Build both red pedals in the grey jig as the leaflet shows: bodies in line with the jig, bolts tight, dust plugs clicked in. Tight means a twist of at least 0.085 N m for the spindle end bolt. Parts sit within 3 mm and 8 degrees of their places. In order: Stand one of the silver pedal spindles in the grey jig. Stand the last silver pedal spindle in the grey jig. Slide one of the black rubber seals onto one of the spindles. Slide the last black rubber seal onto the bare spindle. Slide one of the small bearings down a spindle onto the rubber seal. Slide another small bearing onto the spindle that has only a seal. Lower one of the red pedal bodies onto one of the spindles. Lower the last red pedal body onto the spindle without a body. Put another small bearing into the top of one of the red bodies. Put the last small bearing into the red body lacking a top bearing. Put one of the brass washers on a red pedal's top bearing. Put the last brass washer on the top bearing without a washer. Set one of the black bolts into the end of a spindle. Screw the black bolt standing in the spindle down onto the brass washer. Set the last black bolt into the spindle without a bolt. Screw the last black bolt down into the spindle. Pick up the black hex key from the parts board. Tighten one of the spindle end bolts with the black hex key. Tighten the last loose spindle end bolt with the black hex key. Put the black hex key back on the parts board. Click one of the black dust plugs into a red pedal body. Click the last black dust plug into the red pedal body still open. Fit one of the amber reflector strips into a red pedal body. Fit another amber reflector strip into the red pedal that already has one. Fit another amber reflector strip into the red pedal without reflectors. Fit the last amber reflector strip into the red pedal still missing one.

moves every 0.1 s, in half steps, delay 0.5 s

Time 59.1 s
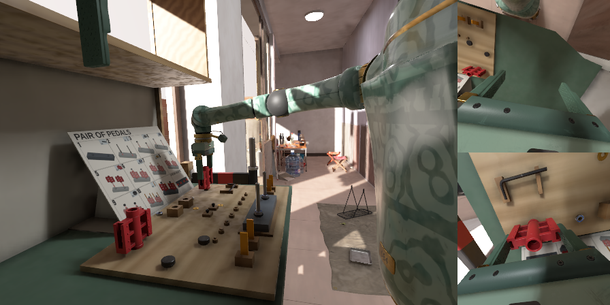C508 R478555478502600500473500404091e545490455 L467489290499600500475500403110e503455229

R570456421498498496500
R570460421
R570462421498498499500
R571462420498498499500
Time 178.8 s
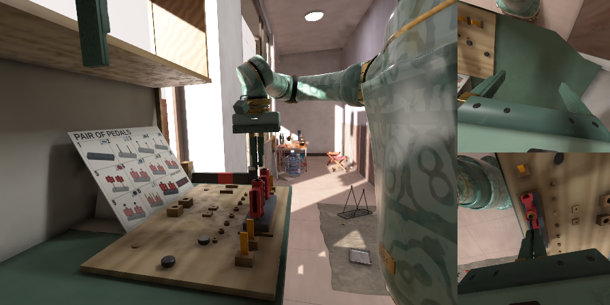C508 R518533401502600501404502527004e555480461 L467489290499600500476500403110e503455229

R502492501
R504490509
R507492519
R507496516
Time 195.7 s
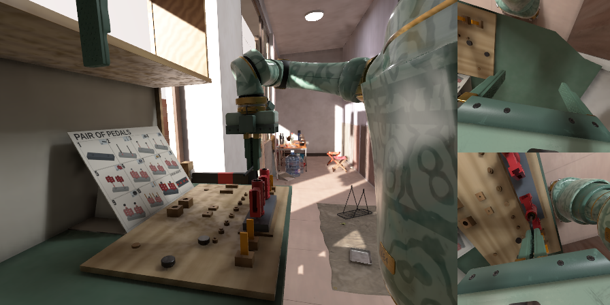C508 R515532389501600501596499471004e544468452 L467489290499600500475500403110e503455229

R515500517500394500500
R513498520500394500500
R510498522500394500500
R504500524500394500500
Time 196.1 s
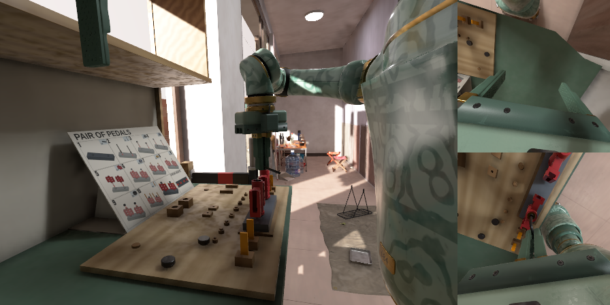C508 R520532389501600501587499549004e546474455 L467489290499600500475500403110e503455229

R500500523500394500500
R493500522500394500500
R490500520500394500500
R487500520502394501500
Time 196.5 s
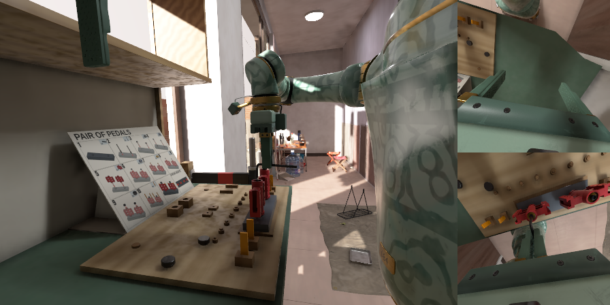C508 R523532393501600501525499597004e550481458 L467489290499600500475500403110e503455229

R486500527502394501500
R486500529500402500500
R492500521500438500500
hold
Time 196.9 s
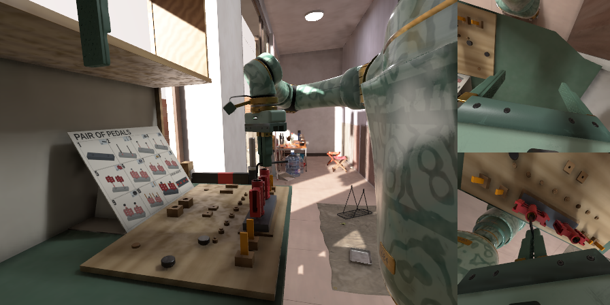C508 R522532398502600501448501585004e554487460 L467489290499600500475500403110e503455229

hold
R501500498500500500500
hold
hold
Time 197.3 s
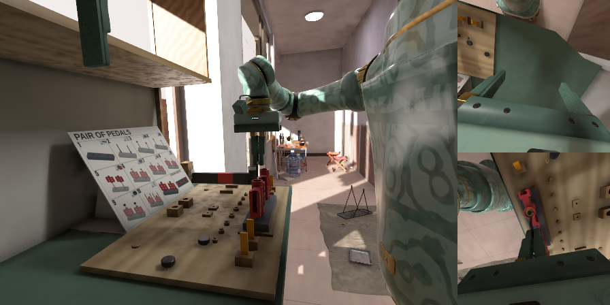C508 R519532404502600501404502528004e556494461 L467489290499600500475500403110e503455229

R497500489
R496502481500498500500
R497508486
R499510494
R501508498499500502500
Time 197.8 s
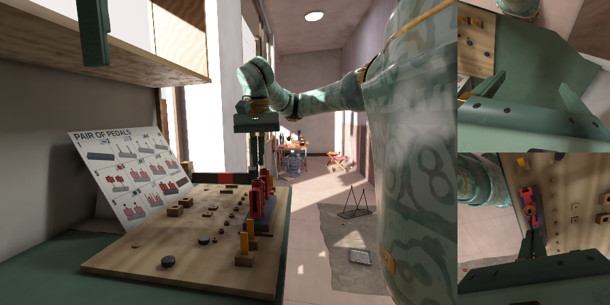C508 R519533404502600501403501524004e556494461 L467489290499600500476500403110e503455229

R502502501
hold
hold
R509500496500544500500
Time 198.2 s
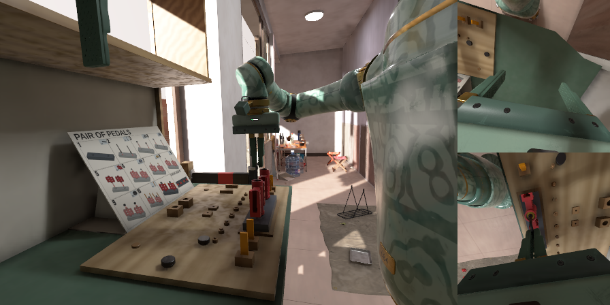C508 R518534401502600502403501523004e554495460 L467489290499600500476500403110e503455229

R518500490500588500500
R518500486500602500500
R517500485501604498500
R514500481498604499500
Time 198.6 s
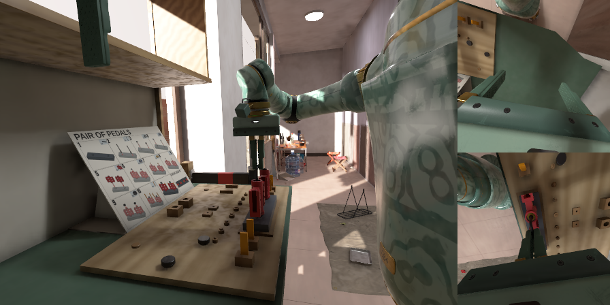C508 R518535401501600501403501523004e554496460 L467489290499600500475500403110e503455229

R509500478498604499500
R505500477500604500500
R500500477500604500500
R496500476500604500500
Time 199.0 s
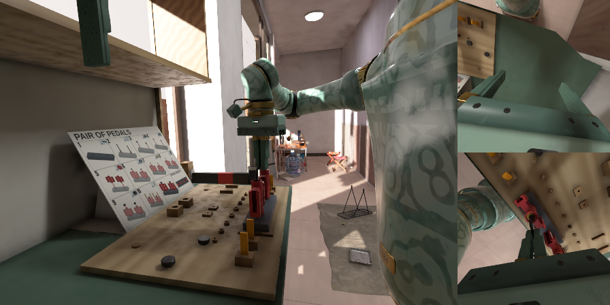C508 R521535400501600501427500568004e555492461 L467489290499600500475500403110e503455229

R490500478498604499500
R486500482498604499500e480482487
R483500485500604500500
R481500488500606500500
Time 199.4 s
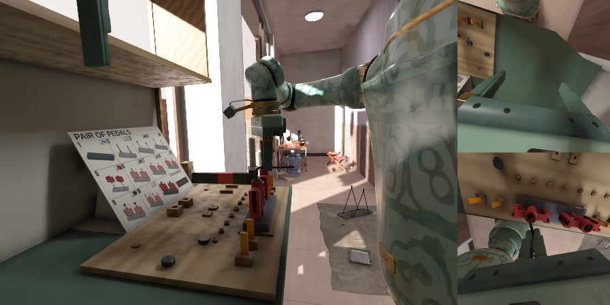C508 R523535395501600501497499600004e552485460 L467489290499600500475500403110e503455229

R479500492500604500500
R479500496500604500500
R478500501500604500500
R478500505500604500500
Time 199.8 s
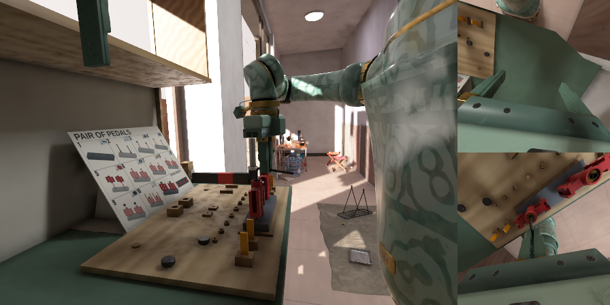C508 R521535390501600501568499573004e547480457 L467489290499600500475500403110e503455229

R480500509500604500500
R482500514499604502500
R484500518499604502500
R487500520500604500500
